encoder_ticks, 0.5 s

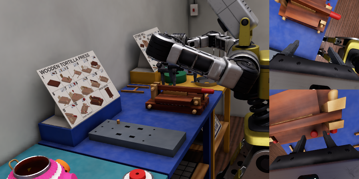R joints 94 61 -97 98 91 -87 -46, 453 -318 118, 0 0 -100, 99 -12 0, 58. L joints 116 19 -96 116 112 -63 4, 310 -57 234, 0 -34 -94, -100 0 0, 100. Torso joints 420. Base. Camera 41 1215 643, 36 -87 -33, -93 -35 -9
3118,2743,949,3163,3088,1060,1519,58,3370,2267,961,3364,3325,1333,2095,100,420,0,0,2048

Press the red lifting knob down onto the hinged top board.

3084,2741,941,3160,3066,1096,1519,58,3370,2267,961,3364,3325,1333,2095,100,420,0,0,2048
